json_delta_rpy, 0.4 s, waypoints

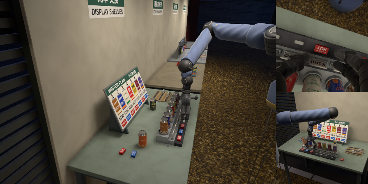R 367 -585 112, 4 4 -100, 45 89 6, 55, tips 0 -40 177, 15 38 178, -15 38 178. Base. Camera 1082 432 797, -32 -87 -38, -94 35 -1

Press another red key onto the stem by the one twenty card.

{"arm": {"position": {"x": 85.4, "y": 12.4, "z": 80.4}, "rotation": {"roll": -0.6, "pitch": 1.4, "yaw": -6.0}, "grip": 0.37, "thumb": {"thumb_x": 0.0, "thumb_y": -0.7, "thumb_z": 0.0}, "index": {"index_x": 0.0, "index_y": 0.4, "index_z": -0.1}, "middle": {"middle_x": 0.0, "middle_y": 0.3, "middle_z": -0.1}}, "base": {"forward": 0.1, "left": 0.0, "turn_left": 0.0}}
